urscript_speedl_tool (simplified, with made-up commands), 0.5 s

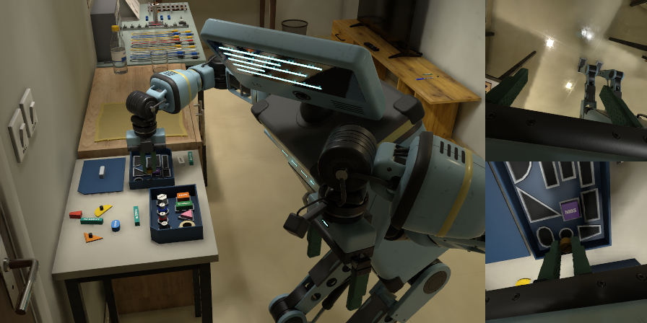R -282 800 1292, 0 100 0, 98 0 18, 17. L 140 545 569, 0 100 0, -37 0 93, 110. Base. Camera 1641, 0 52 86, 100 0 0

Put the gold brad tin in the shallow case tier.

right: speedl(in_tool([-0.001, 0.000, 0.023, 0.00, 0.00, 0.00]), a=5)
right: rq_move(255)
left: speedl(in_tool([0.000, 0.000, 0.000, 0.00, 0.00, 0.00]), a=5)
left: rq_move(0)
set_base([0.000, 0.000, 0.000])
